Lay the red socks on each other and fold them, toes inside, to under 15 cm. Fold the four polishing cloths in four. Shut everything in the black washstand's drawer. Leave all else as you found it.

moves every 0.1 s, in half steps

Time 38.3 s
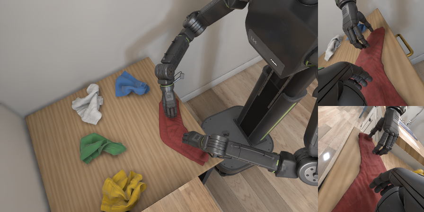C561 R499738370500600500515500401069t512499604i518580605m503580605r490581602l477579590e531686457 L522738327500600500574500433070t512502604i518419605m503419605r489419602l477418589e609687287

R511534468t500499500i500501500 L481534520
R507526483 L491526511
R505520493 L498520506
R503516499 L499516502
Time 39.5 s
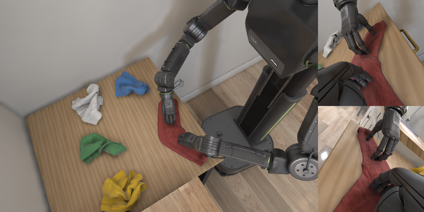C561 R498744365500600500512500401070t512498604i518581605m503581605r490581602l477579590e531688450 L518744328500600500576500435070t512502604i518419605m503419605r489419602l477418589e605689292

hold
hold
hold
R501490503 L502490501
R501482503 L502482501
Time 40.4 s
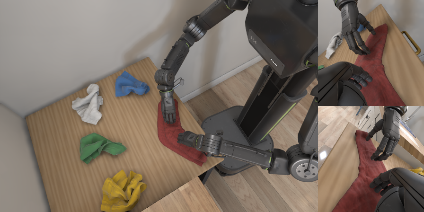C561 R498740365499600500511500401070t512498604i518581605m503581605r490581602l477579590e531688452 L518740328499600499577500436070t512502604i518419605m503419605r489419602l477418589e605689291

R531500504494506526500 L518498520483504521500
R537504504492506529500 L518502525479506524500
R537506504493506532500 L518504525479506524500
R535506504492504529500 L518506525480506522500
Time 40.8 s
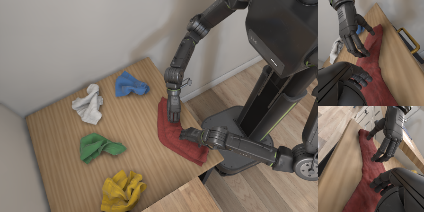C561 R502740366484599497508498400070t512498604i518581605m503581605r490581602l477579590e536690457 L520740331487599489575502434070t512502604i518419605m503419605r489419602l477418589e610690292

R528510501495502522500 L514512519487504516500
R517516501 L509518510492502510500
R506520500 L504522506
R502522501 L502522501
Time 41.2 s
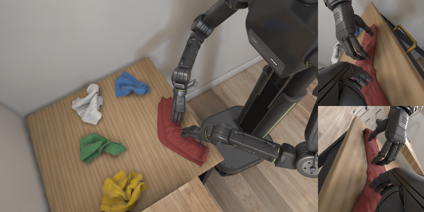C561 R505743366475597495508497400070t512498604i518581605m503581605r490581602l477579590e541692459 L521743333480597484573504432070t512502604i518419605m503419605r489419602l477418589e613692294

R499516497500502500500 L498516499500496500500
R495510496500504500500 L494508498500492500500
R492502492 L492502499500488500500
R490500494500506500500 L490502498500486500500
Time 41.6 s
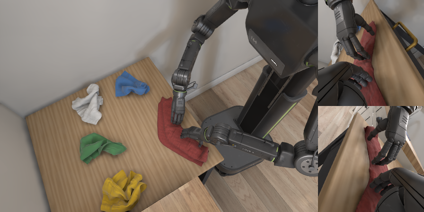C561 R504745365474597495506497400070t512498604i518581605m503581605r490581602l477579590e541692457 L520744333481597483576503435071t512503604i518419605m503419605r489419602l477418589e613693296

R490500494 L489502500500486500500
R490500494500506500500 L488500497499486502500
R490498492 L488500497499486502500t501498500
R489498491499506502500t501501501 L488500497499486502500
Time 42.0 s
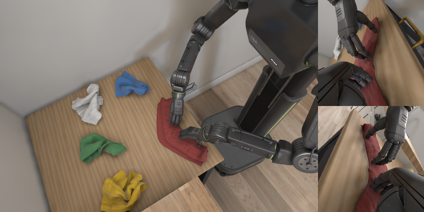C561 R502745364474597496503497400070t512498604i518581605m503581605r490581602l477579590e541693456 L518744333482597481580503441072t512503604i518419605m503419605r489419602l477418589e612695299

R489498491 L490500498500486500500t501497500
R490498494500506500500 L490498498500488500500t501497501
R494488498 L494488498500490500500
R497476501 L501476498t501498501
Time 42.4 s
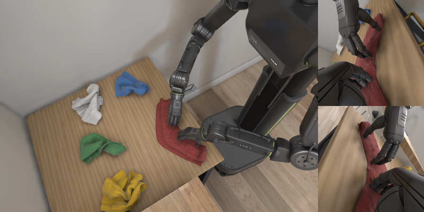C561 R501744363474597497501497400070t513498605i518581605m503581605r490581602l477580590e540693454 L517744332484597480584503446070t512502604i518419605m503419605r489419602l477418589e612696301

R500466504 L504466500
R502462510498500499500t500500499i500498500m500498500r500498500l500501500 L510462498502500501500t500501500
R496462526499500491500t500501500m500499500r500494500l500497501 L515464489509500495500e507490483
R485466546501500481500t500510501i500493501m500496500r500494500l500496502 L522466479515500489500
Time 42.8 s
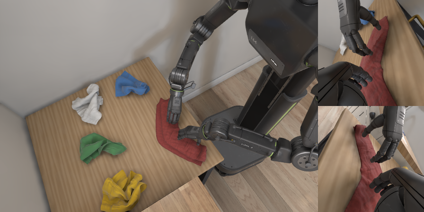C561 R500739364475597497500497400068t513499605i518579605m503580605r490579602l477580590e539692456 L518739332484597481585504447070t513501605i518419605m503419605r489419602l477418589e613695300

R477470562504500474500t499502500i500498500m500498500r500499500l500499500 L527470470520500482500
R472470568504498469500t500508500i500495500m500497500r500499500l500499500 L529472467523502481500
R470472572504498469500t500496499i500500499m500498500 L530472465524502479500
R472472568504500469500t500501500i500498500m500498500r500499500 L529472467523502481500
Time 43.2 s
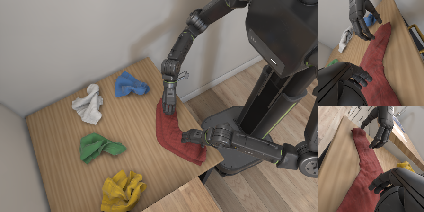C561 R497734374490600499500499400058t513505605i518574605m503577605r490576602l478574592e534686463 L522735327494599492585501447070t513502605i518419605m503419605r489419602l477418589e614691293

R481480551503500477500t500498499i500501500l499503499 L523478477517500485500
Ri500501500
R497494512
L503498497
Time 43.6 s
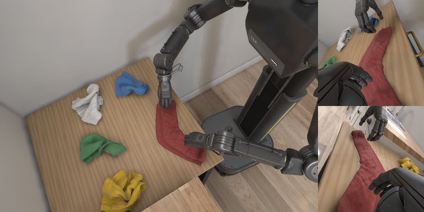C561 R494732381500600500500500400059t513504604i518575605m503576605r490576602l477576591e532682466 L525732324500600499585500447070t513502605i518419605m503419605r489419602l477418589e615689290

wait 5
R502500501
hold
hold
Lt500501500i500499500
Lt500508498i500491497m500495498r500498499
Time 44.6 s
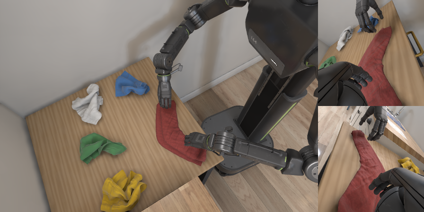C561 R494732381500600500500500400060t513503604i518576605m503576605r490576602l477576591e532682466 L525732324500600500585500447071t513502605i518418605m503419605r489419602l477418589e615689290

Lt498518494i500480492m500485495r500489497l499495497
Lt500525488i500475487m500479492r500483494l499487492
Lt499522487m500479490r500475487l498481486
Lt499513489i500488491r500481489l498481484
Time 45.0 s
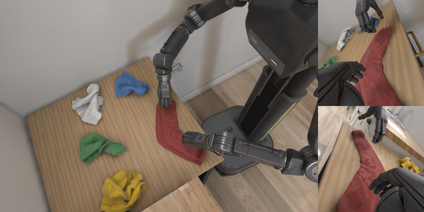C561 R494732381500600500500500400060t513503604i518576605m503576605r490576602l477576591e532682466 L525732324500600500585500447081t512527594i518394593m503397596r489398594l475404580e615689290

Lt501506494m500490493
Lt501502497r500494496
Ll500497496
R500498504t500501500i500499500m500499500r500499500l500501500 L494498504500492500500t500499501i500501501m500501501r500501501l501500500
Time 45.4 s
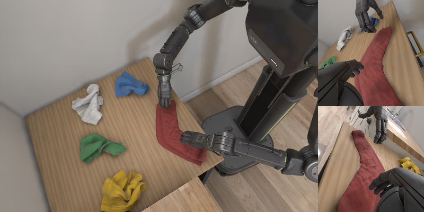C561 R494732381500600500500500400060t513503604i518576605m503576605r490576602l477576591e532682466 L525732324500600500585500448081t513531589i518390589m503390591r489389588l475396571e615689290

R500498511 L480500511500480500500t500494504i499504503m500504502
R498498516500498500500t500502500i500498500m500498500r500498500l499500500 L466502519500466500500t500496504i500505504m500504504r500505504l501502503
R498496521r500499500l500499500 L460502523500460500500t500493505i500504503m500502501
R496496524500496500500t500504500i500498500m500499500r500498500 L458502524499456502500t500501499m500501501r500502502l501502502
